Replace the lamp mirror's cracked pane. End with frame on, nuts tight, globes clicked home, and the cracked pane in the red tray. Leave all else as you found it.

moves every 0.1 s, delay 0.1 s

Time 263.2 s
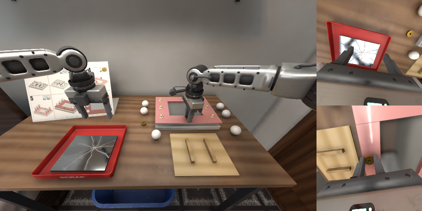C536 R541586347500600500499500600025e590519295 L445570331500600500600500501088e393514281 E506536

R502500499500556500500
R502500499500556500500
R502500499500555500500
R501500498500555500500
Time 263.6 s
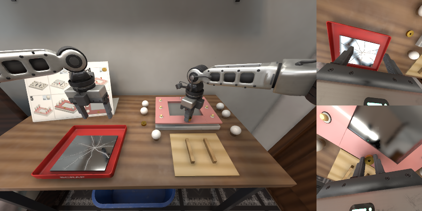C536 R541586347500600500572500569025e589516295 L445570331500600500600500501088e393514281 E506536

R501500498500556500500
R501500498500556500500e496490499
R501500498499555500500
R501500498499555500500
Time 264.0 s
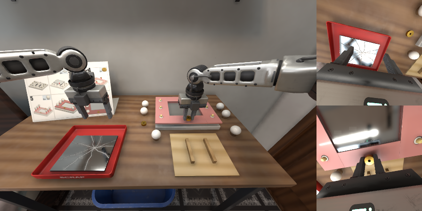C536 R542586347500600501600500495025e588513294 L445570331500600500600500501088e393514281 E506535

R500500498500556500500
R500500498500556500500
R500500498500555500500
R500500498500555500500
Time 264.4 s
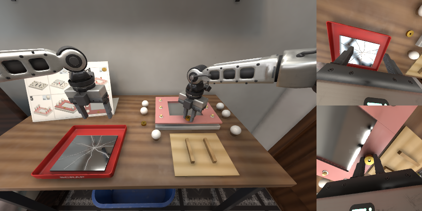C536 R542586347500600501564500423025e586510294 L445569331500600500600500501088e393514281 E506536

R500500499500555501500e494490499
R500500499500555501500
R500500499500556500500
R500500499500544500500
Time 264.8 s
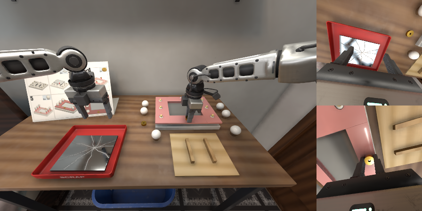C536 R542586347500600500488500401025e584507294 L445569331500600500600500501088e393514281 E506536

R500500499500521500500
hold
R500500500500500500500
hold
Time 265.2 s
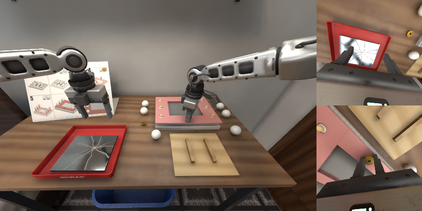C536 R542586347500600500451500413025e583505294 L445569331500600500600500501088e393514281 E506536

hold
R500500500500500500513
hold
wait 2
R500500500500488500500
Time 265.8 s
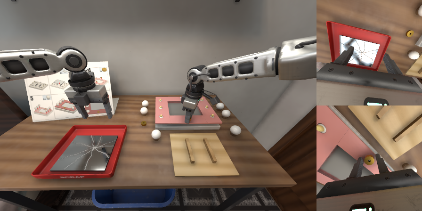C536 R542586347500600500450500413038e583505294 L445569331500600500600500501088e393514281 E506536

R500500500500466500500
R500500500500450500500
R500500500500445500500
R500500500500445500500
